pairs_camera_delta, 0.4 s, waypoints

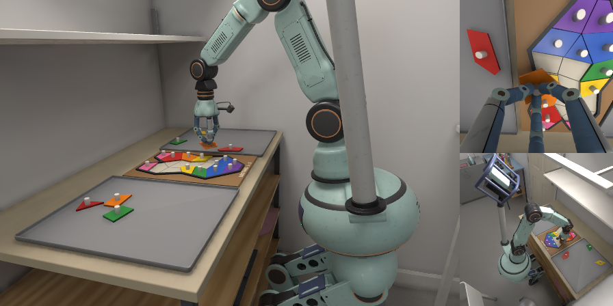R -80 -51 1147, 3 94 33, -70 26 -67, 8, tips 0 -12 146, 11 6 146, -10 6 147. Base. Camera 404, -4 -94 -33

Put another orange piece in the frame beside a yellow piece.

position x=-58 y=+23 z=-51 rotation rx=-1.3 ry=-30.6 rz=-10.0 grip=-8 thumb thumb_x=+0 thumb_y=+13 thumb_z=-7 index index_x=-16 index_y=-9 index_z=-10 middle middle_x=+16 middle_y=-11 middle_z=-11 | base forward=+0 left=+0 turn_left=+0.0
